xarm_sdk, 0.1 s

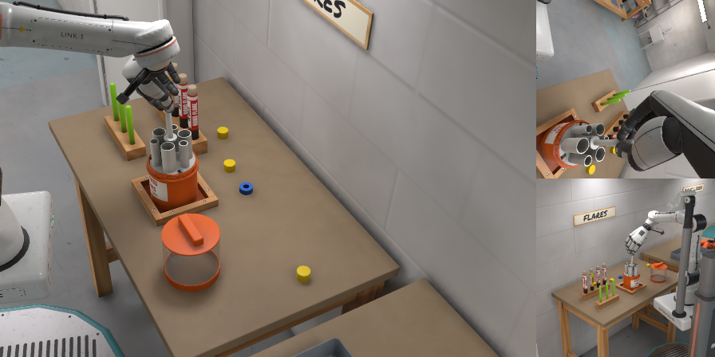R 479 176 298, 42 19 -89, -52 85 -6, 3, tips 22 56 175, 30 79 177, 5 81 178, -18 76 173, -39 79 155. Camera 409 -1141 1192, 18 74 -65, 98 -20 5
arm.set_servo_cartesian([479.3, 176.0, 298.4, -176.2, 27.2, -147.1])
arm.set_gripper_position(18)
arm.move_thumb(22.2, 56.0, 175.4)
arm.move_index(29.9, 79.3, 177.2)
arm.move_middle(5.2, 81.1, 177.8)
arm.move_ring(-17.6, 76.1, 172.8)
arm.move_little(-39.4, 79.1, 154.8)

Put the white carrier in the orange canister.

arm.set_servo_cartesian([479.8, 176.4, 298.8, -176.2, 28.1, -147.1])
arm.set_gripper_position(0)
arm.move_thumb(20.2, 64.8, 172.0)
arm.move_index(29.6, 76.5, 176.2)
arm.move_middle(5.7, 75.1, 175.3)
arm.move_ring(-17.6, 76.0, 172.8)
